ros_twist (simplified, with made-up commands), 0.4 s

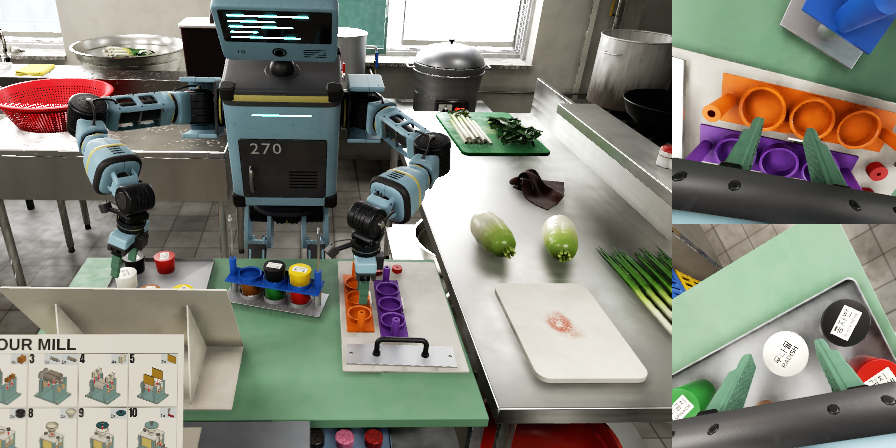R 467 -395 924, -8 -29 -95, -96 27 0, 69. L 571 214 911, -1 0 -100, -100 0 1, 46. Base. Camera 1737 84 1733, -88 4 -47, 4 100 3

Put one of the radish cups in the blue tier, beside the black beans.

right_twist: {linear: {x: 0.000, y: 0.001, z: -0.068}, angular: {x: 0.00, y: 0.00, z: 0.00}}
right_gripper: {position: 0.069}
left_twist: {linear: {x: 0.000, y: 0.000, z: 0.000}, angular: {x: 0.00, y: 0.00, z: 0.00}}
left_gripper: {position: 0.046}
cmd_vel: {linear: {x: 0.000, y: 0.000}, angular: {z: 0.000}}
